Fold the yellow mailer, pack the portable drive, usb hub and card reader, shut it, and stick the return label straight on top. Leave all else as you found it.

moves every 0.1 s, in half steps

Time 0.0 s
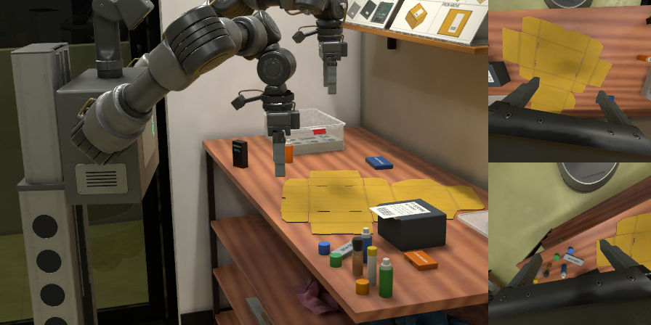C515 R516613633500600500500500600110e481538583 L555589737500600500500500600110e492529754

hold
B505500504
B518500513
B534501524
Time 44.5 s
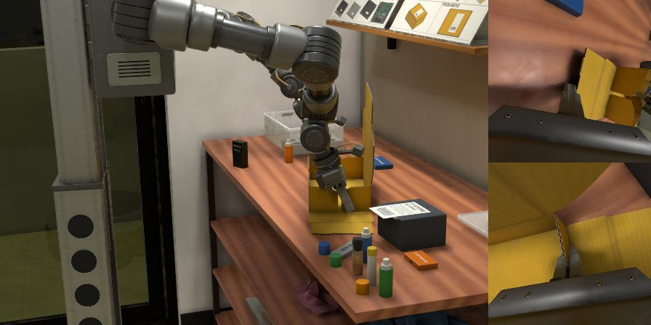C515 R563658695541591502492506401003e539554645 L563657789530577444494443418000e497558834

R503522496489500501500 L504456494
R503522496491500500500 L501440484
R503522496491500500500 L502432472500500500520
L502440471503500501500
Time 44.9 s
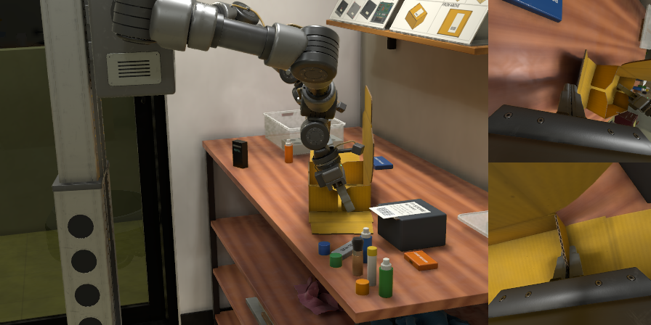C515 R563658695541591497492501400003e538554649 L563644785530577444494443418007e495551838

L503448470504500500540e505458506
L503456465504500500500
L502460457507500501531
L500472453511500499500
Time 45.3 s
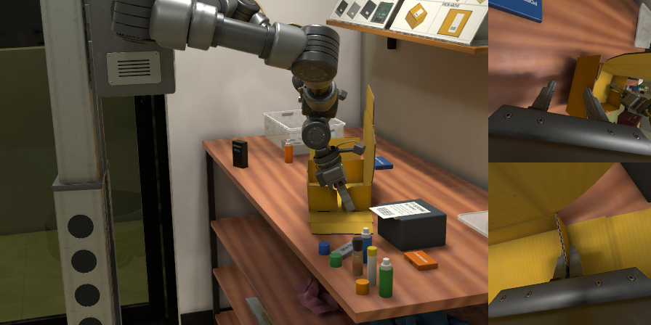C515 R563658695539592498491502400003e539554649 L562635778530580448495447415059e497543839

L501478451513502498517
L499486447511502499500
L498492445512500501500
L498498445512500501500
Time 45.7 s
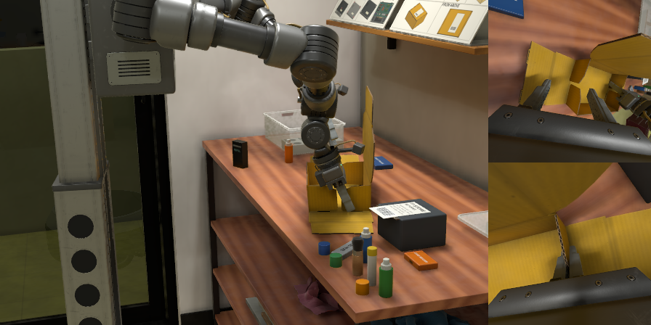C515 R563658695540592496491500400002e538554650 L561632767531584455494455411070e501540835

L501500446509500500500
L499504447504500500500e529498468
L498510450
L499516452
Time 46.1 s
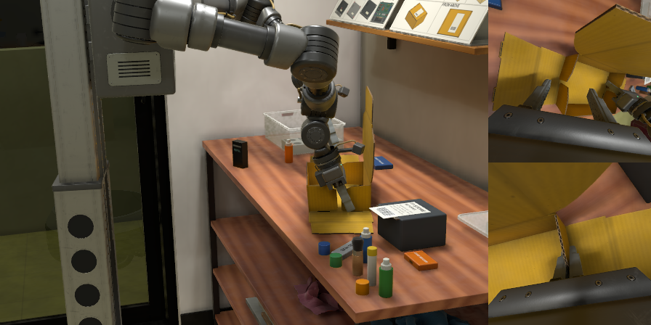C515 R563658695540592496491500400002e538554650 L561633757531585458494458410070e507539829

L501524455
L499532461
L501538469
L500542476
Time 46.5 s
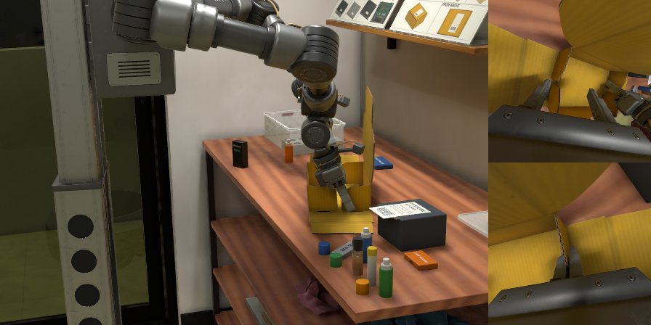C515 R563658695540592496491500400002e538554650 L560639749531585458494458410070e511544823

L502542481503500501488
L505534482513500500500
L508522483526500499485
L507516488536500496500
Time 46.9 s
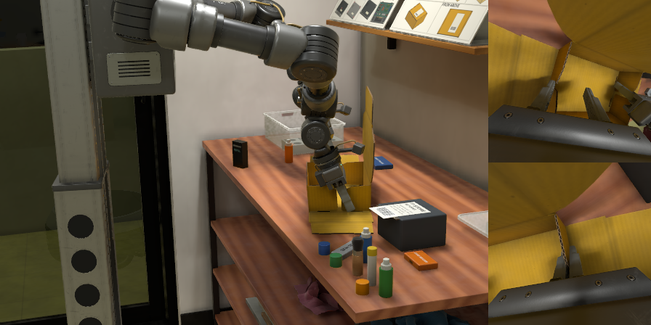C515 R563658695540592496491500400002e538554650 L560645746531590468493469405055e515547816

L506518495539500497497e544480424
L505524502539500499500
L504526505538500502494
L503528505530502503500
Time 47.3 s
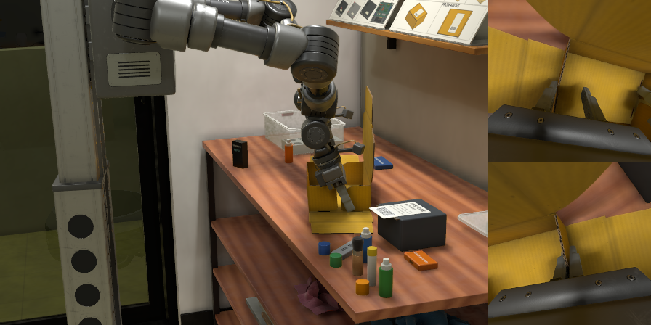C515 R563658695540592496491500400002e538554650 L561649746531595493493495400046e523545800

L503528505517500503493
L504530509509500505500
L504530509503500505494
L503530507501500506500
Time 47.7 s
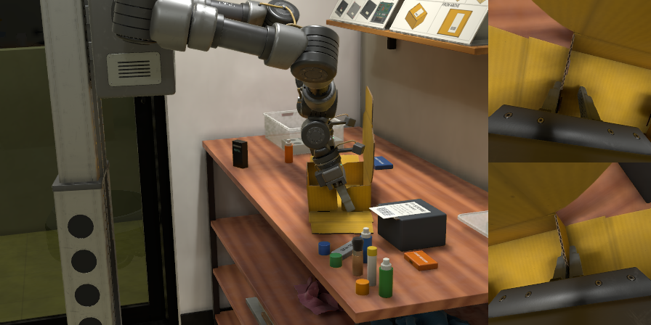C515 R563658695540592496491500400002e538554650 L561655748529596498493500400033e525548794

L503528505500500504497
L504520505
L504512505501500502479
L503506507
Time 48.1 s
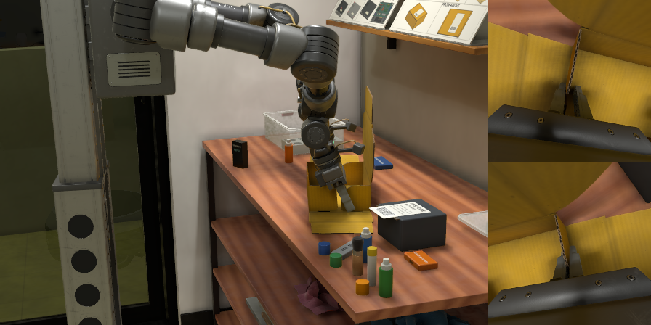C515 R563658695540592496491500400002e538554650 L561658749527596498493500400010e524550793

L505504511
L506504513
L505502511
hold
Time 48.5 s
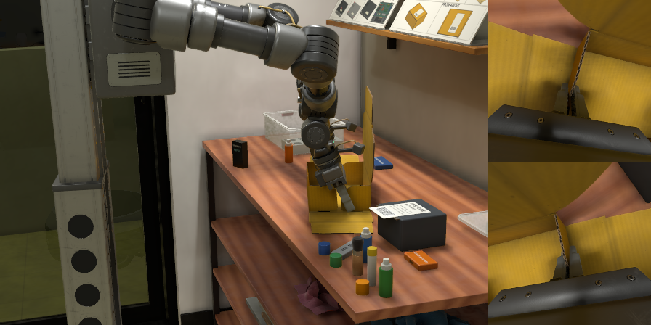C515 R563658695540592496491500400002e538554650 L561658751527596498493500400008e524550795

hold
hold
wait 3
L504500498
hold
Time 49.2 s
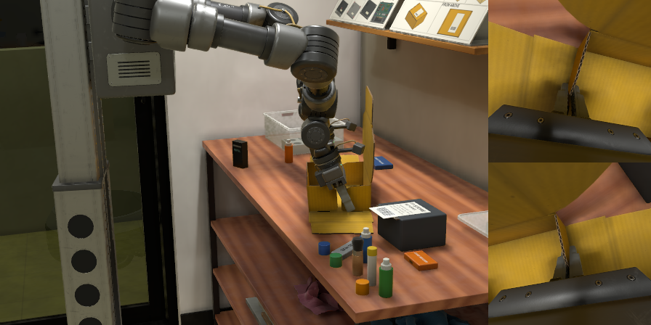C515 R563658695540592496491500400002e538554650 L561658751527596498493500400008e524550795

hold
hold
L506504499499500494500
L511508499499500489500
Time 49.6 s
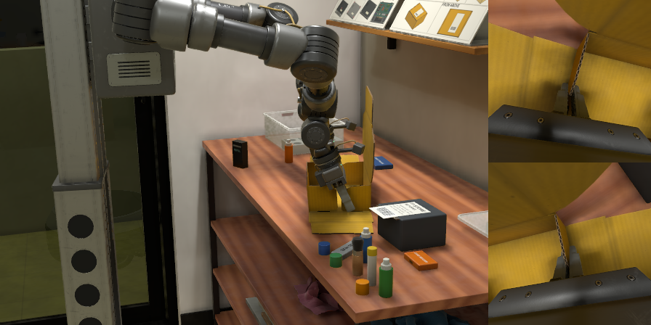C515 R563658695540592496491500400002e538554650 L562658751530595498493500400008e524550795

L513512500498500486500
L513514498498500487500
L509516500498500492500
L508522498
